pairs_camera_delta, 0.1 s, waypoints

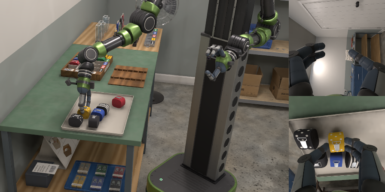R -275 52 1647, -7 89 45, 10 -44 89, 36, tips 0 -27 146, 12 26 147, -12 26 147. L 251 -128 1425, -67 13 -73, -10 96 26, 55, tips 0 37 135, 12 -35 135, -12 -36 136. Base. Camera 845, 7 -89 -44

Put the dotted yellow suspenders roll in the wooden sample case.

R: position x=+1 y=-1 z=+0 rotation rx=-0.1 ry=+0.4 rz=+0.3 grip=-16 thumb thumb_x=+0 thumb_y=+3 thumb_z=+0 index index_x=+0 index_y=-3 index_z=+0 middle middle_x=+0 middle_y=-3 middle_z=+0 | L: position x=+0 y=+0 z=+0 rotation rx=+0.0 ry=+0.1 rz=-0.2 grip=-1 thumb thumb_x=+0 thumb_y=+0 thumb_z=+0 index index_x=+0 index_y=+0 index_z=+0 middle middle_x=+0 middle_y=+0 middle_z=+0 | base forward=+0 left=+0 turn_left=+0.0
